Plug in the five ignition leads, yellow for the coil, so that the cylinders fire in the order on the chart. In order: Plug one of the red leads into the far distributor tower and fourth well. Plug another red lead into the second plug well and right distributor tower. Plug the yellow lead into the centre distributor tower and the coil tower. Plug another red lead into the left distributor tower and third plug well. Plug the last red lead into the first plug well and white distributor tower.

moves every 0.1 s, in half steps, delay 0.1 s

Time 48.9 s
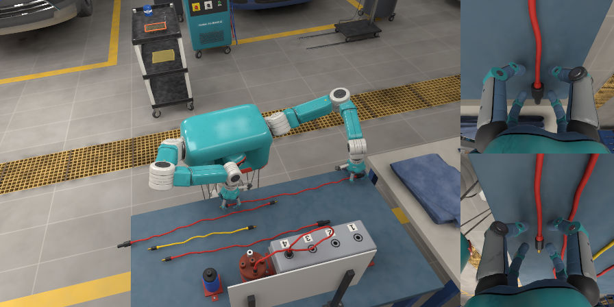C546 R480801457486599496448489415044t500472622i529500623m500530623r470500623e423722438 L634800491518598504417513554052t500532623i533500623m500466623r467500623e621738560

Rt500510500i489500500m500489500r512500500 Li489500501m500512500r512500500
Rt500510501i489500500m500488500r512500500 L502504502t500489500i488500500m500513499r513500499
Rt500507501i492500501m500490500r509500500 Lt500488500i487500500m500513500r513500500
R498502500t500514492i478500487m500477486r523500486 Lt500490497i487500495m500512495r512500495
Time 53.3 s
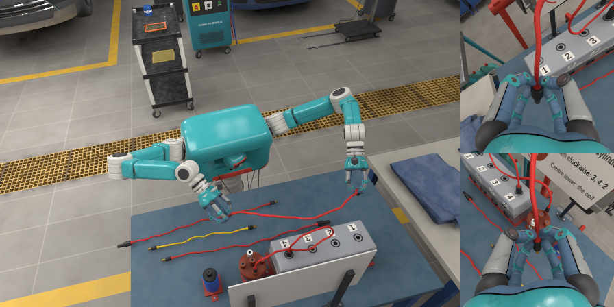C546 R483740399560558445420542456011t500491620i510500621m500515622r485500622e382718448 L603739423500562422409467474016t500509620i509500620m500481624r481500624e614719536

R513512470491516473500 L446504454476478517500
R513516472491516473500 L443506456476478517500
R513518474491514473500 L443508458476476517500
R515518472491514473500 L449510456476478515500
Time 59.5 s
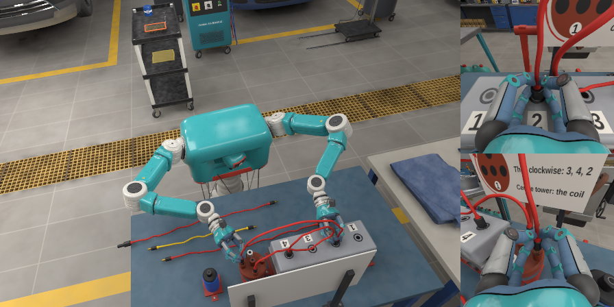C546 R494762374560517422436569466010t500491620i510500620m500515622r486500622e393746432 L582764390521526406435432466015t500509620i509500619m500481623r481500623e604729501

R504532496
R502532498
R500532500
R498532502
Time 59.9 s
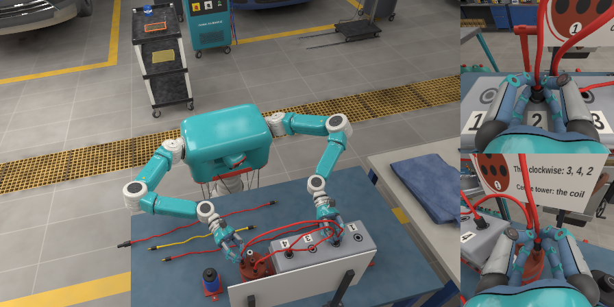C546 R495762374560517422436569466010t500491620i510500620m500515622r486500622e393746432 L582764390521526406435432466015t500509620i509500619m500481623r481500623e604729501

R498532502
R498532500
hold
R502532498t500532468
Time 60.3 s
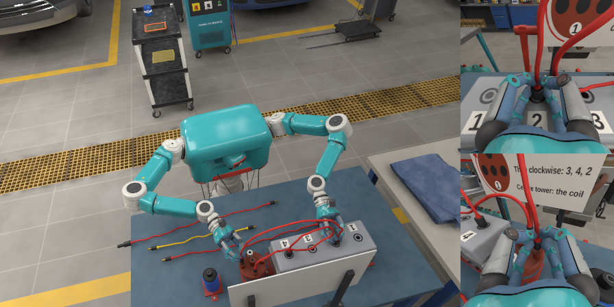C546 R494762374560517422436569466010t500491620i510500620m500515622r486500622e392746432 L582764390521526406435432466015t500509620i509500619m500481623r481500623e604729501

R504532496
hold
hold
hold
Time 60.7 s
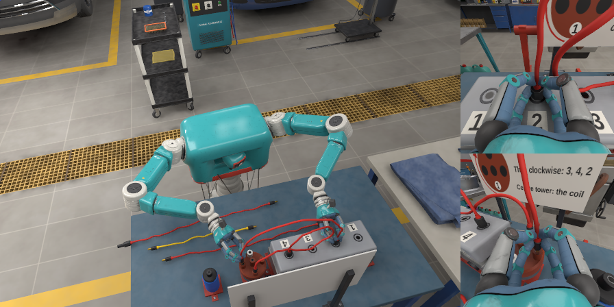C546 R494762374560517422436569466010t500491620i510500620m500515622r486500622e392746432 L582764390521526406435432466015t500509620i509500619m500481623r481500623e604729501

hold
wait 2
R502536496
R502540498509500505500
R502542498
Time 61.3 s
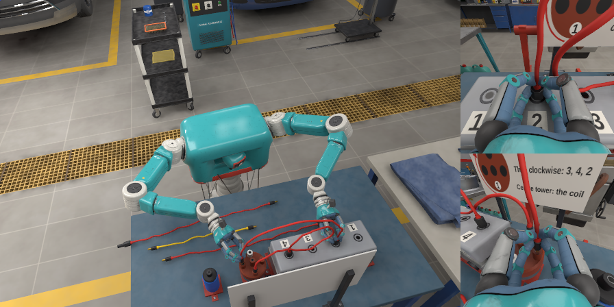C546 R494762374560517422436569466010t500491620i510500620m500515622r486500622e392746432 L582764390521526406435432466015t500509620i509500619m500481623r481500623e604729501

hold
hold
R502530498506500503500 L500526500
R500518500506500501500 L500516500504500502500
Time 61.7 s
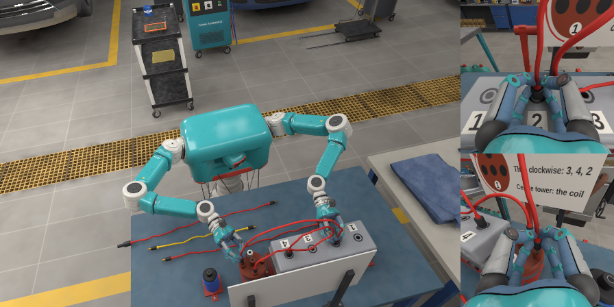C546 R494762374560517422436569466010t500491620i510500620m500515622r486500622e392746432 L582764390521526406435432466015t500509620i509500619m500481623r481500623e604729501

R500506500504500500500 L500506502500500500500
R498498502502500500500 L500496502
R498496502
L500496502
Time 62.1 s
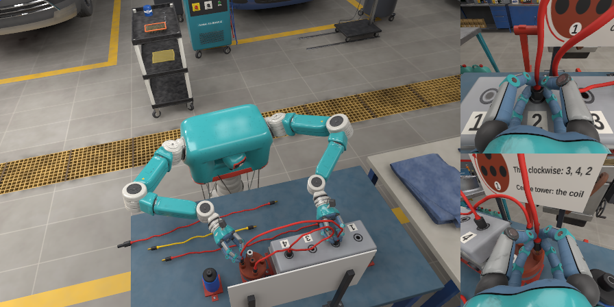C546 R494762374560517422437570466010t500491620i510500620m500515622r486500622e392746432 L582764390521526406435432466015t500509620i509500619m500481623r481500623e604729501

R498496502t500529473i460500456m500455452r544500452 Lt500471474i462500459m500548450r548500450
Rt500525479i464500465m500459462r541500461 Lt500475480i466500468m500545460r545500460
Rt500524481i465500467m500460464r540500464 Lt500474479i465500466m500546458r546500458
R500498502 Lt500470472i461500456m500549447r549500447
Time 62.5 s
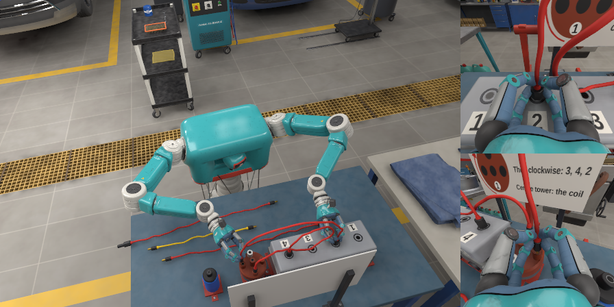C546 R494761374560518422436570467010t500491620i510500620m500515622r486500622e392746433 L582763390521527406435432466015t500509620i509500620m500481623r481500623e604729501

R500492502e500490502 L500496502t500468468i460500450m500550440r550500440
R500484502
R500474502
R498470502t500525480
